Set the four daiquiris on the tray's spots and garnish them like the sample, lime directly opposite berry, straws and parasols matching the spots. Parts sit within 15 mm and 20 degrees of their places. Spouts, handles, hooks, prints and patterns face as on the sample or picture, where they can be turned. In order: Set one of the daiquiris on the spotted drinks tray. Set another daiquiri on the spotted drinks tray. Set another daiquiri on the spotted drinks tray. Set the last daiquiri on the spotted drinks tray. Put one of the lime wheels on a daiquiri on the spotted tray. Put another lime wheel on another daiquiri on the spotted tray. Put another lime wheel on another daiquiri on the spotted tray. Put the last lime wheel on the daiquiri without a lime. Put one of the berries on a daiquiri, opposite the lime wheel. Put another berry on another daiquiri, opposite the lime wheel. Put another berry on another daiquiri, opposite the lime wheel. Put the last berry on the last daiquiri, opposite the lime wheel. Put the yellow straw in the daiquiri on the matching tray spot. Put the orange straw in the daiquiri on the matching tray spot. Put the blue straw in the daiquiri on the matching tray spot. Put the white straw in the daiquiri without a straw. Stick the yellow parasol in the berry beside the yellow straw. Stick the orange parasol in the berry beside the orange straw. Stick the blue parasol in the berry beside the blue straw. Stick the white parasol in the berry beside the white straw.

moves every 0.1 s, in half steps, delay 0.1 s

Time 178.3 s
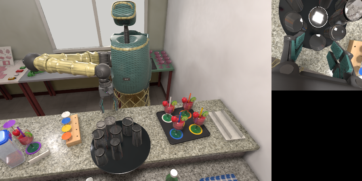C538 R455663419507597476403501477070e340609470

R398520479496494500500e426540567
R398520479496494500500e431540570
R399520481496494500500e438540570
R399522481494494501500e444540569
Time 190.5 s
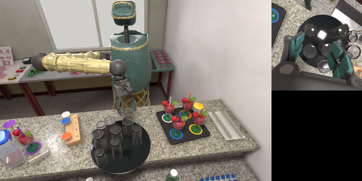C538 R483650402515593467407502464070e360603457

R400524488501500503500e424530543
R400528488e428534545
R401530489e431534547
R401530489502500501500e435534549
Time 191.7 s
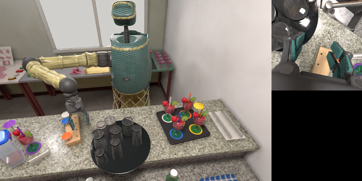C538 R415670394513594468407501463070e318625491

R410534490e469526547
R424532491e473526540
R448528494
R472524497
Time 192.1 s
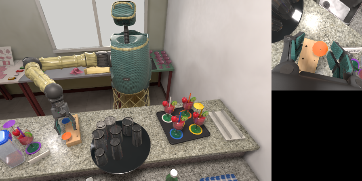C538 R396677392513594468407501463070e310631501

R489514498
hold
hold
hold
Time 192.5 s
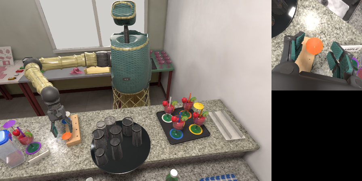C538 R391681392513594468407500463070e309633504

hold
R503498502
hold
R503498502
hold
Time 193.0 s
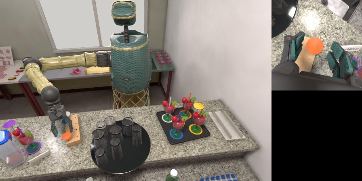C538 R392680392513594468407500464070e309633504

hold
R502510501
R503524502
R503538502
R502544501
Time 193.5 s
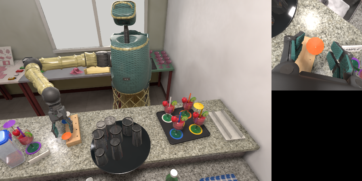C538 R392683392513594468407500463070e309633504

R503538499
R502528501
R502514501
hold
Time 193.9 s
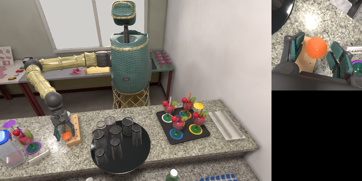C538 R392691392513594468407500464070e309635503

hold
R500498500499500502480
hold
hold
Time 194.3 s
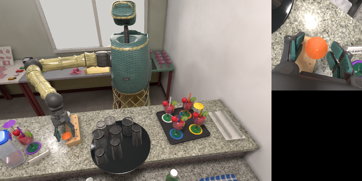C538 R392692392512594468407500463064e309635503

hold
R503498499e502504497
R503484499e501502498
R502468501e503492499
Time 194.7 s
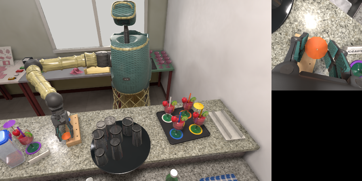C538 R392691392512594468407499464053e309636503

R503450502e503484499
R510438504e505480496
R528424508e509474489
R550420514502500501500
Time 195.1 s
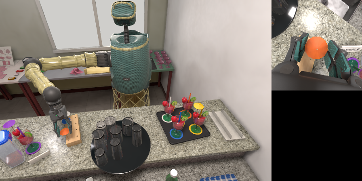C538 R393679393512594468407500464053e309633503

R569426521
R583436525
R591444528e531464461
R591448528e532468459
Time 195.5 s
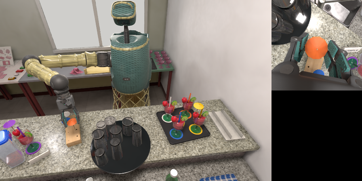C538 R409664397512594468407499464053e314624498

R589450527e538464457
R591452528503500499500e542460455
R594450527e546456456
R594448527e549452458
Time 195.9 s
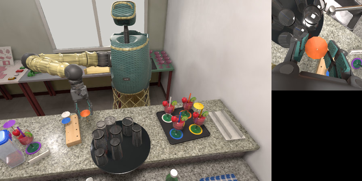C538 R429653403512594469407500464053e322616488

R591450528e551456459
R591448528e554456458
R591450528e559452461
R591450528e562450463
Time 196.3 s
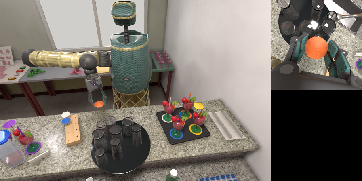C538 R449641409512594469407500464053e333606479

R593454529e565456463
R595458528e570456463
R597464529e575454466
R599468530503500499500e576456467
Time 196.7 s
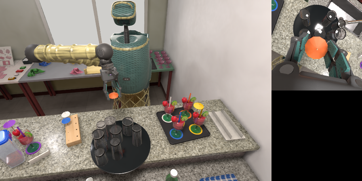C538 R470632415512594469407500464053e348595470

R601476531e581460467
R602484529e582464470
R603490530e586466471
R602494532e588470472
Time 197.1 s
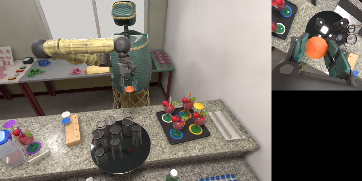C538 R492627421512595470407500464053e366586463

R601502531e588474474
R602508532e592478477
R602514532e594482478
R601518531e594486480
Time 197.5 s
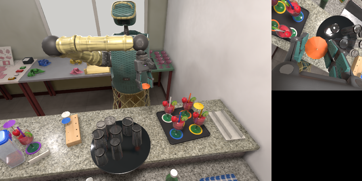C538 R515628428511595471407500464053e386579457

R599522530e593490482
R599524530501500498500e595494486
R599524530e598496490
R601524531e599498492
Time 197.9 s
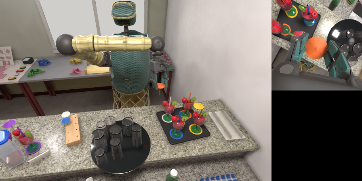C538 R537633435511595471407500464053e408577453

R601522531e599498495
R599522530500500500500e600502498
R599524530e599504502
R597524529e597508506
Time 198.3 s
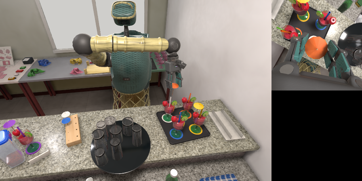C538 R559638441511595471407500464053e430576452

R591526528e589510508
R579526525e577512508
R555524517
R531522510
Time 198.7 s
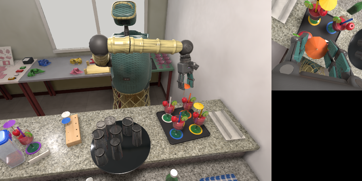C538 R578643447511595471407500464053e451578454

R511512505
hold
R498500499
hold
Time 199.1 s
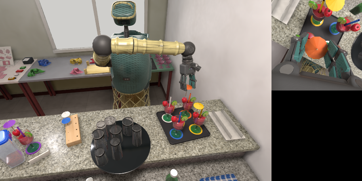C538 R581646448511595471407500464053e456579454

R500500500
hold
R497498501
hold
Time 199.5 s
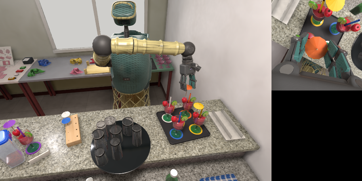C538 R581646448511595471407500464053e455579454

R498500499
hold
hold
hold
R499514502500500500490
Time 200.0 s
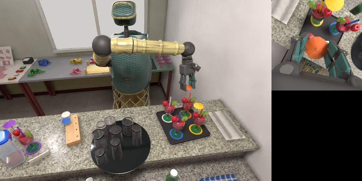C538 R581646447511595471407500464053e455579454

R499528502500500500490
R500532500500500500490e502516489
R500530500
R500528500
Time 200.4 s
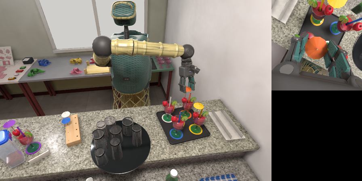C538 R581651448511595471407500464052e455581453

R499524502
R499516502
hold
hold
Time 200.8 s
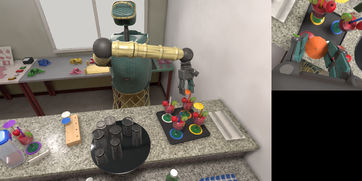C538 R580655448512595471407500464052e456582452

R501504498502500501518
hold
R503504499500500500500
hold
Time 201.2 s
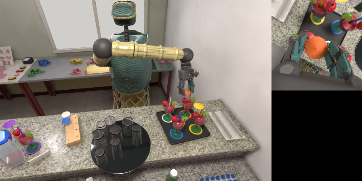C538 R580656448511595472407500464067e456583452

R499496502
R499480502e496498500
R498464499e492494502
R488452497e482484506
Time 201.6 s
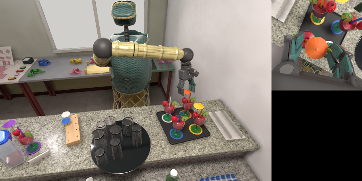C538 R581654448511595471407500464070e456582452

R472446497e468478506
R443460493e442480499
R413480489e414486492
R399500485500500500500e400494488
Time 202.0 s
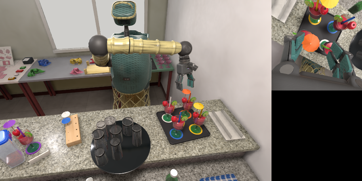C538 R574644447512595471407500464070e448578453

R393512484e397502488
R396520486e398506491
R395520487e395510495
R395518487e398512498
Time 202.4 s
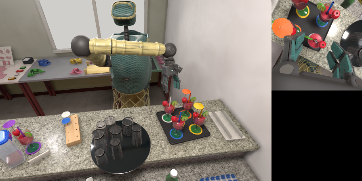C538 R551646444512595471407501464070e425578451

R396520486e398514501
R394520485499500502500e395516506
R396520486e397518512
R397518488e396520516
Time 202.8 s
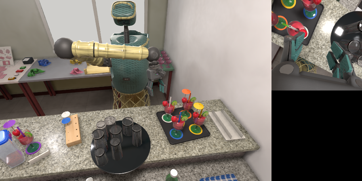C538 R528650441512595470407501464070e402581451

R398518487e397522519
R394520485e394526524
R394520485e395530530
R396518486500500500500e396532535
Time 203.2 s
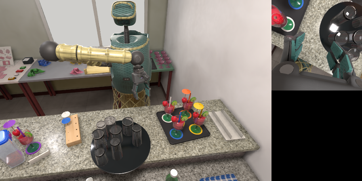C538 R505654438512595470407501464070e378587456

R398518487e400532540
R398518487e400534544
R398518487e404538549
R396518486e405540555
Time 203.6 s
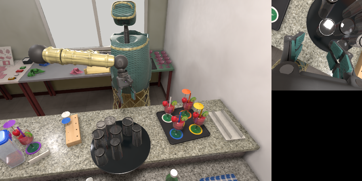C538 R481659435513595470407501464070e355594465

R396520486e410542560
R398518487499500502500e414542564
R398518487e416544568
R398518487e422544570
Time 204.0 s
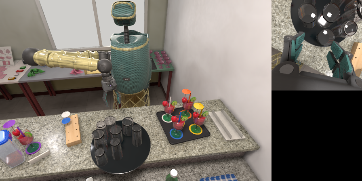C538 R458663432513594470407501463070e335604478

R398518487e427546573
R396520486e431546578
R396520486e438546579
R398518487e443546578
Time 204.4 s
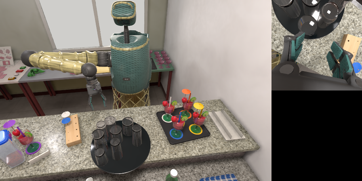C538 R435667429513594470407501463070e318615495

R399518485e447544578
R399518485497502501500e454544579
R399518485
R398518487
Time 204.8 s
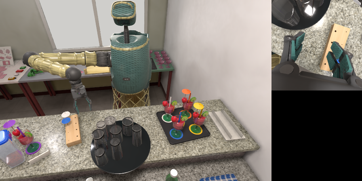C538 R412672426513594469407501464070e306625513

R401518486
R408520486
R418522488
R441522492
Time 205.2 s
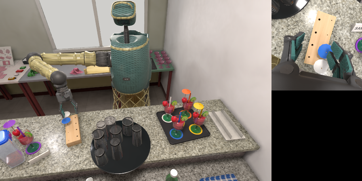C538 R389676423513594469407501464070e300632528

R467520496
R488512497
hold
hold
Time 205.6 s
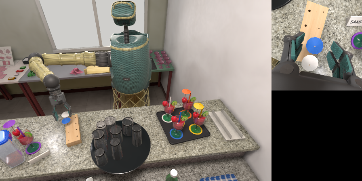C538 R380680422513594469407500464070e299636534

hold
hold
hold
R504498500
hold
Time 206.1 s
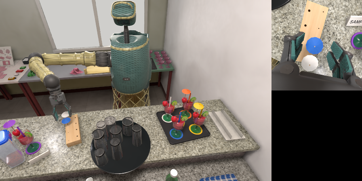C538 R380680422512594469407500464070e299636534

hold
hold
R503512502e497514501
R503526502e497516501
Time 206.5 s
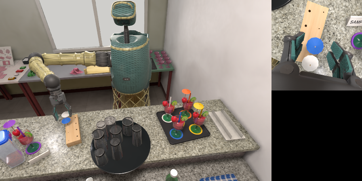C538 R380680422512594469407500464070e299635534

R502538501
R502542501
R502538501
R502528501
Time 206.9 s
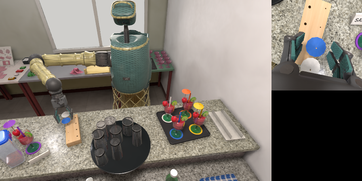C538 R381688422512594469407500464070e298638534

R502514501
hold
R502498501
hold
R502500501500498500480
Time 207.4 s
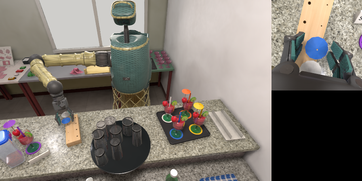C538 R381692422512594469407500464070e298639534

hold
R503498499500500500500
R503498499
R503496499
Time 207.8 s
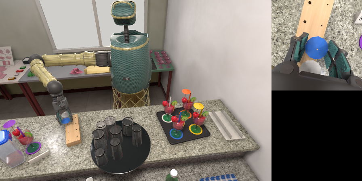C538 R380692422512594469407500464053e298639534

R502484501
R502468501
R504450500
R510434499500502500500
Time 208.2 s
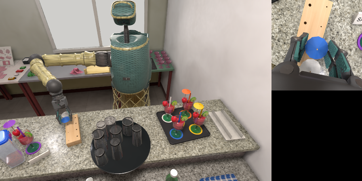C538 R381688422512594469407500464053e298638534

R535426496500508500500
R564426495500514500500
R588438491502520501500e528454423
R600452491502524501500
